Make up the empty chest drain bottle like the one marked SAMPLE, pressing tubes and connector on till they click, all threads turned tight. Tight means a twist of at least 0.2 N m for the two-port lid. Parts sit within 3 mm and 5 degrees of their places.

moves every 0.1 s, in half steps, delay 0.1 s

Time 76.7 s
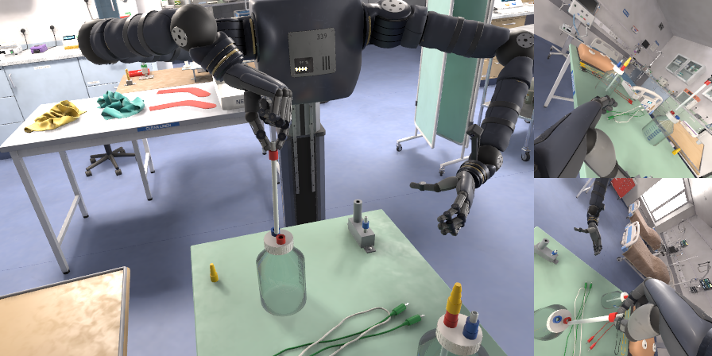C529 R496568401503594467600496496000t515538624i516556625m506545563r490543556l478542551e410531465 L578628435404526496496500600096t515530612i521376612m504376614r487375610l471380589e657564509

hold
R501504502500500496500
R499504503499500494500t503511496i502490496
hold
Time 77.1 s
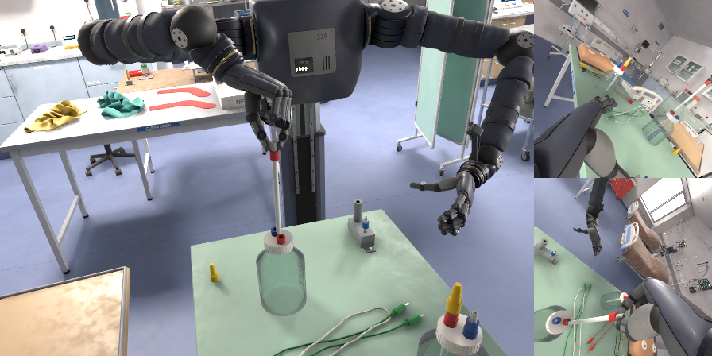C529 R496569401505594467600494496000t515538624i516556625m506545563r490543556l478542551e409532465 L578628435404526496496500600096t515530612i521376612m504376614r487375610l471380589e657564509

R499500503499500498500
hold
hold
R501500497
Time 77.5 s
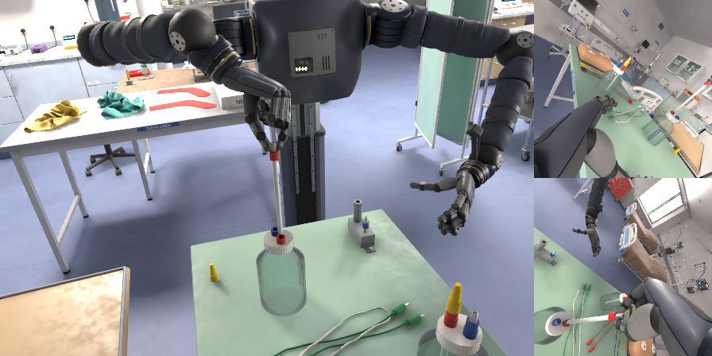C529 R496569401506594467600493496000t516538624i517556625m506545563r490543556l478542551e409533466 L578628435404526496496500600096t515530612i521376612m504376614r487375610l471380589e657564509

R501500497497500499500
R500504500
R498508501
R498512501
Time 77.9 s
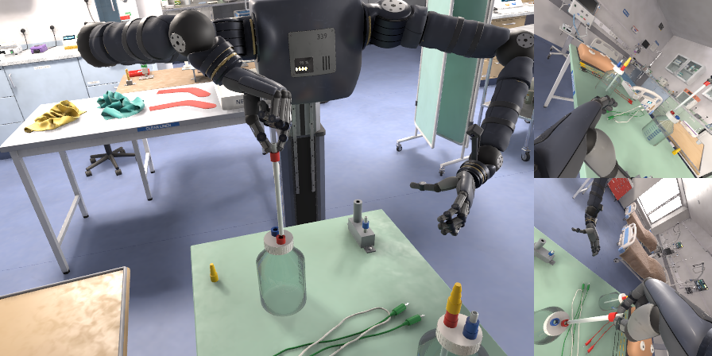C529 R496570401506594466600492497000t516538624i517556625m506545563r490543556l478542551e409533466 L578628435404526496496500600096t515530612i521376612m504376614r487375610l471380589e657564509

R500512500
R500512500
R500512500
hold
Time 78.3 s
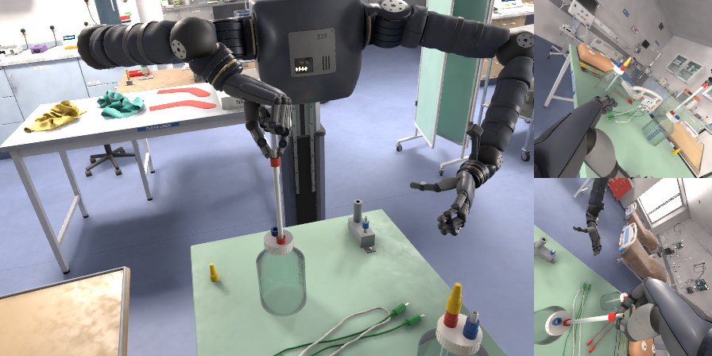C529 R496572401506594466600492496000t516538624i517556625m506545563r490543556l478542551e409534466 L578628435404526496496500600096t515530612i521376612m504376614r487375610l471380589e657564509

hold
hold
R500532500t503515495i502487495e498506501
R500568500i502486494e499518498
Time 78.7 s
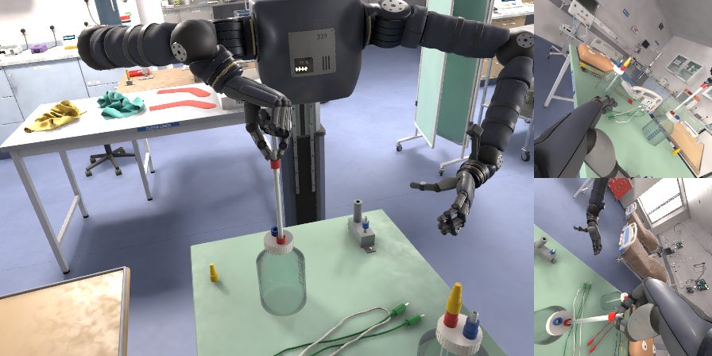C529 R496573401506594466600492496000t516538624i517556625m506545563r490543556l478542551e408534466 L578628435404526496496500600096t515530612i521376612m504376614r487375610l471380589e657564509

R500590500t503516494i502485494e496528500
R498596501e500534496
R498600501e502534495
R499600503e504532494
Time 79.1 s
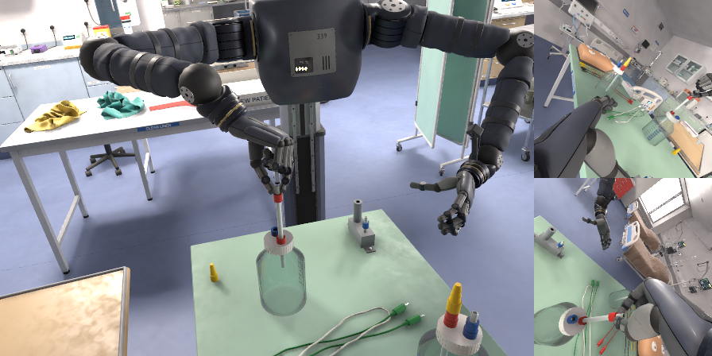C529 R496593401506594466600492497000t516538624i516556625m506545563r490543556l478542551e408540465 L578628435404526496496500600096t515530612i521376612m504376614r487375610l471380589e657564509

R501586502
R500570500
R500550500
R498532501
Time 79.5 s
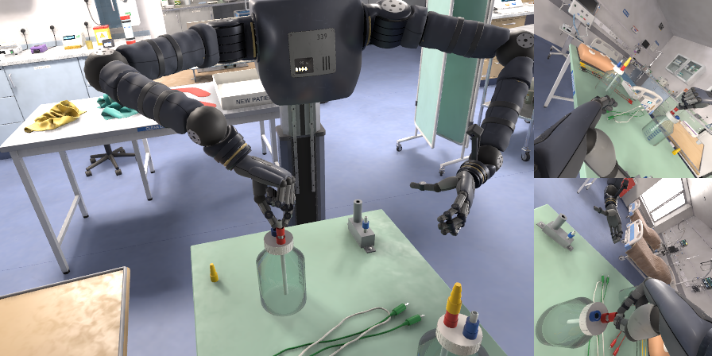C529 R496611401506594466600492496000t515538624i516556625m506545563r490543556l478542551e409547464 L578628435404526496496500600096t515530612i521376612m504376614r487375610l471380589e657564509

R496526502
R496534500
R496540500t503515495
R495544498
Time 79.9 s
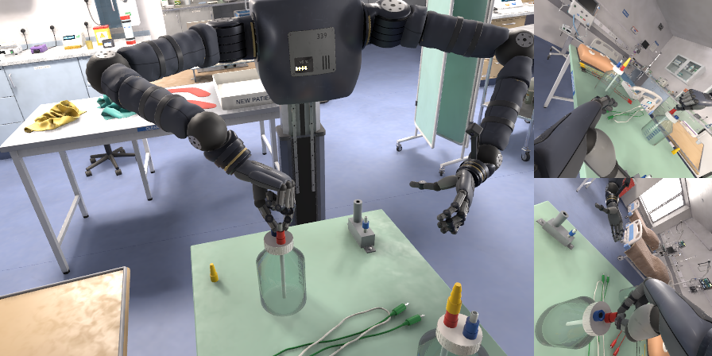C529 R496612402507593464600491496000t514539623i516556625m506545563r490543556l478542551e409548464 L578628436404526496496501600096t515530612i521376612m504376614r487375610l471380589e657564509

R497544497
R497542497
R497534497
R498524496
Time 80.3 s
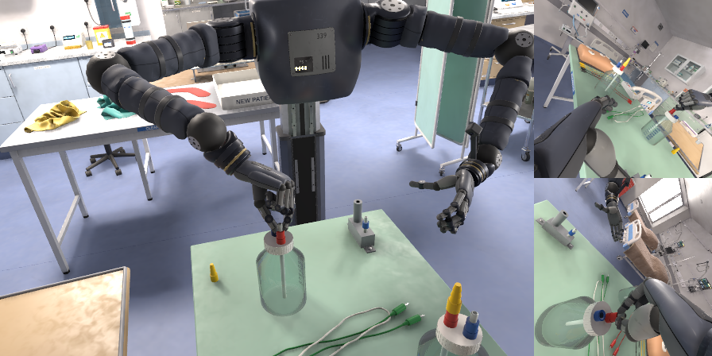C529 R496612402507593464600491496000t513539623i516556625m506545563r490543556l478542551e409549464 L578628436404526496496501600096t515530612i521376612m504376614r487375610l471380589e657565509

R498516496
R499508498
hold
R501508497
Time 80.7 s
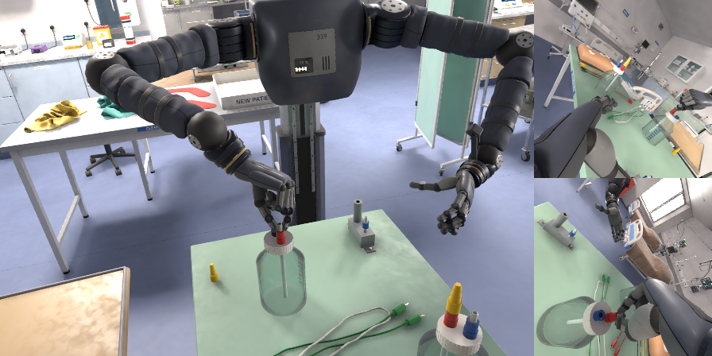C529 R496611401506594465600492496000t514539624i516556625m506545563r490543556l478542551e409548464 L578628435404526496496500600096t515530612i521376612m504376614r487375610l471380589e657565509

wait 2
Rt502512496i502489496
R499506498t501504499i501496499
R500504500t500499500i500501500
R499502498t500498500i499502500
R501500497t500497500i499503500
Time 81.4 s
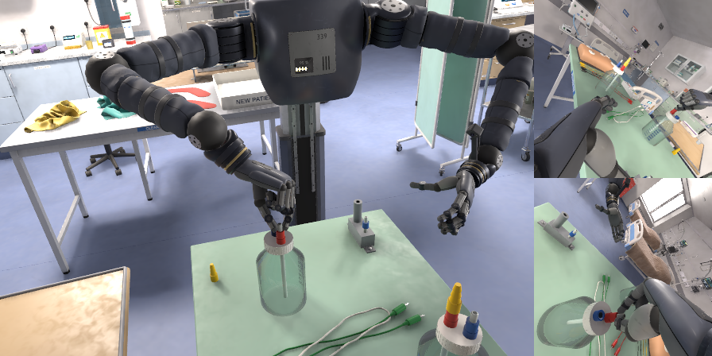C529 R496611402506594466600492497000t514537624i516558625m506545563r490543556l478542551e409548464 L578628435404526496495500600096t515530612i521376612m504376614r487375610l471380589e657564509

R502494499t500496500i499504500
R503474503500496500500t501489500i500510500m500499505r500498504l500499504e501482497
R512458512500492500500t501490500i499507500m500499504l500499503e502478499
R544478539501482502500t501493500m500499507r500498507l501498505e510488489
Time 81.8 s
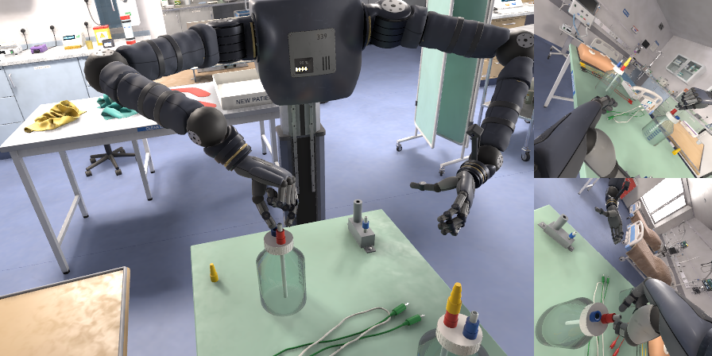C529 R497607402507594466600492499013t515528624i515566625m506544566r490541559l478541553e409545464 L578628435404526496496500600096t515530612i521376612m504376614r487375610l471380589e657564509

R575512567501474502500r500500504l500500503e525502473
R589536578501472502500i500501500m500501504r500500504l500500503
R591544577501472502500m500501503l500500502
R589548578501472502500m500500502r500500502
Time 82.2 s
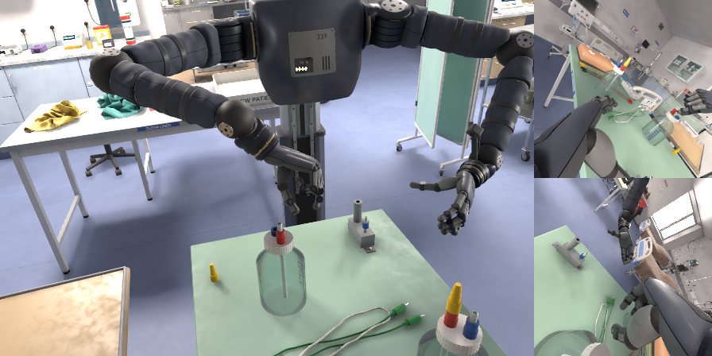C529 R512611415511594468598494517016t515525624i515568625m507544571r490541564l478540557e414546460 L578628435404526496495500600096t515530612i521376612m504376614r487375610l471380589e657564509

R587552579501474502500m500500502r500500502l501500501e559516457
R584554578500476500500m500500502l501500501e567520458
R585558575500476500500r500499501e570530461
R584562576501474502500l500499501e578538464
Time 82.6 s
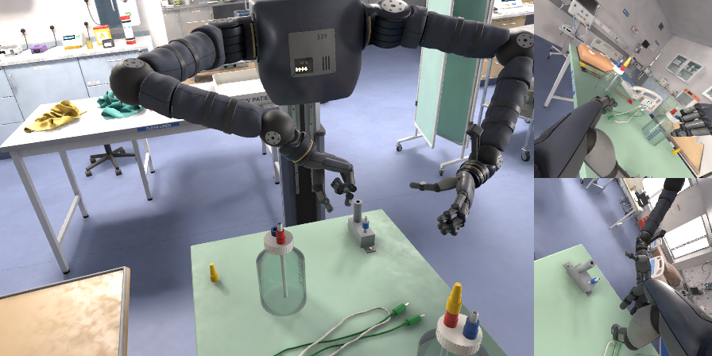C529 R531622432516594471594495535016t515525624i515568625m507544573r490541566l479540559e427550450 L578628435404526496496500600096t515530612i521376612m504376614r487375610l471380589e657564509

R579564571501474502500e581540469
R564560556500476500500
R544552539500480500500
R523530520500488500500
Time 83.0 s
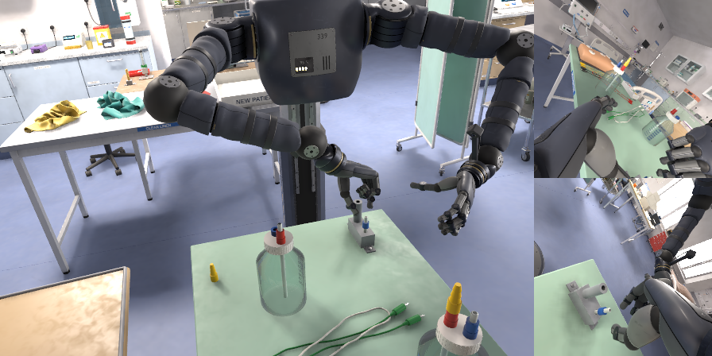C529 R548637447520595475585496553016t515525624i515568625m507544574r490540566l478539559e446561443 L578628435404526496495500600096t515530612i521376612m504376614r487375610l471380589e657564509

R505510506
hold
hold
R498510501t500503500i500497500
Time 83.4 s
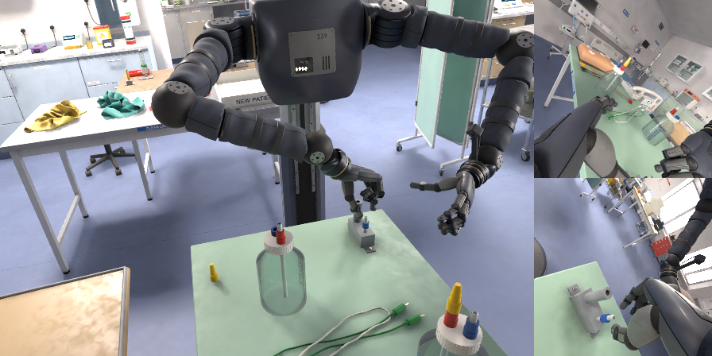C529 R549638448521595475584496555016t515525624i515568625m507544574r490540566l478539559e447562443 L578628435404526496496500600096t515530612i521376612m504376614r487375610l471380589e657564509

R497522499i500496500
R499524498t500503500
R499520498t500503500i500496500
R498512501i500496500
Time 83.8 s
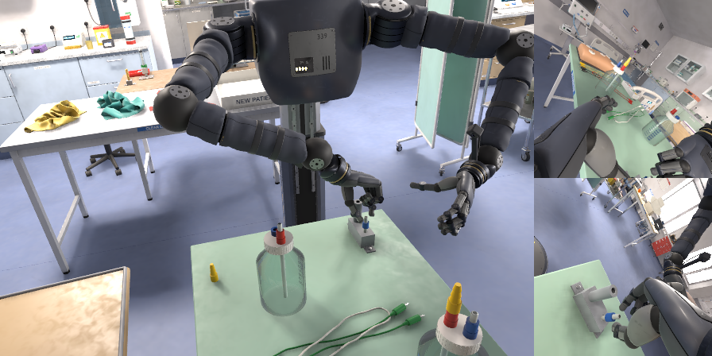C529 R549643447521595475584496555010t515529624i515564625m507544574r490540566l478539559e448565444 L578628435404526496496500600096t515530612i521376612m504376614r487375610l471380589e657564509

R498506501t500503500i500496500
Ri501496500
Rt500503500i501496500
Rt500503500i501496500
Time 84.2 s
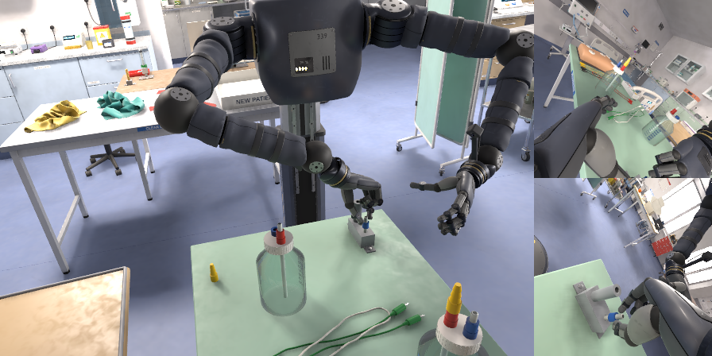C529 R548644448521595475584496555006t515531624i516560625m507544574r490540566l478539559e448565444 L578628435404526496496500600096t515530612i521376612m504376614r487375610l471380589e657564509

Ri500496500
Rt500503500i500496500
R500500500t500503500i500496500
Rt500499500i500499500
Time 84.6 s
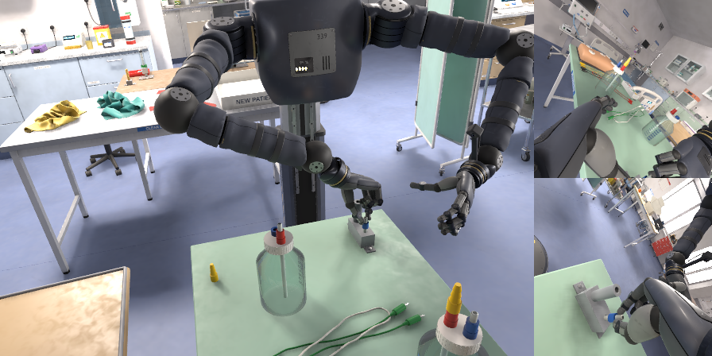C529 R548643448521595475584496555001t515534624i516555626m507544574r490540566l478539559e448565444 L578628435404526496496500600096t515530612i521376612m504376614r487375610l471380589e657564509

R500496500t500503499i501496498r500500499
R500478500t501508498i502492497m500500497r500500497l501501498
R497454499500502500500t501511497i502491497
R488428492500506500500i501491497m500500497r500500497l501501497e479452497
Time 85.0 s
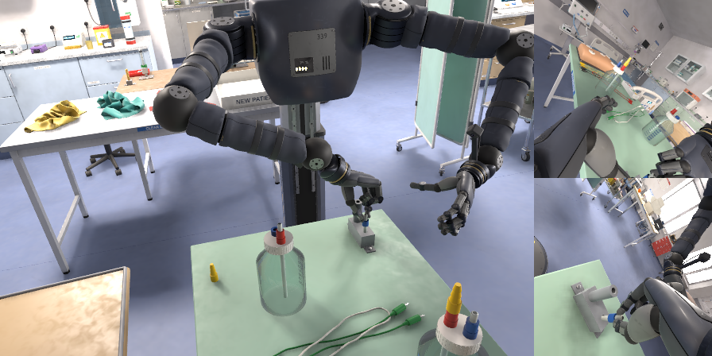C529 R548639447521595475584496554000t515535624i517554625m507544572r490540564l479540558e446562444 L578628435404526496496500600096t515530612i521376612m504376614r487375610l471380589e657564509

R475410483500512500500t501510497i501490496m500500497r500500497e463440502
R451414465500520500500t501510497i501489496m500500497r500500497l500500498e442442513
R431426451500524500500t502511497m500500497r500500497l500500498e426450526
R420434442500524500500m500500497r500500497l500500498e421458534
